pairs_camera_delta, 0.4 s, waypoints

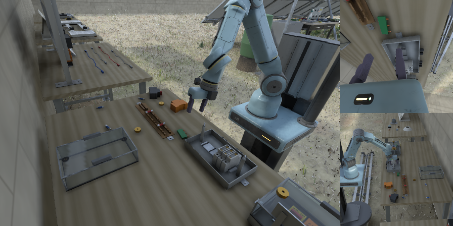R 127 -18 747, -22 87 44, 84 -6 54, 55. Base. Camera 524, 5 -83 -56

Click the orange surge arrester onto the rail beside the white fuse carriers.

position x=-19 y=-20 z=+28 rotation rx=-8.1 ry=+23.3 rz=+11.0 grip=+2 | base forward=+0 left=+0 turn_left=+0.0
